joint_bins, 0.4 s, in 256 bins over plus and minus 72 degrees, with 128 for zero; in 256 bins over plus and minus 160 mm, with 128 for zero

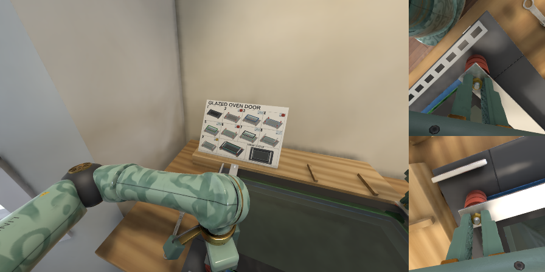R joints 115 75 -111 59 129 -101 129, 463 -651 132, 0 0 -100, -90 43 0, 13. L joints 90 8 -83 118 126 -125 -103, 337 -22 131, 1 1 -100, 97 24 1, 13. Torso joints 247. Base. Head 0 30. Camera 196 -1 536, 87 0 -50, 0 -100 0

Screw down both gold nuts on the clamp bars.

137 127 115 128 131 131 181 50 120 127 135 128 133 112 85 48 127 128 128 128 128 128
